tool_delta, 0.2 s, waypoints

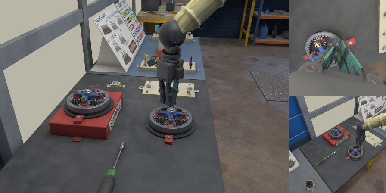R 83 439 801, -1 100 -1, 71 2 71, 9. Base. Camera 509, 0 47 88, 100 0 0

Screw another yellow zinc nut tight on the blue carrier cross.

R497510499499500560491 B500500500
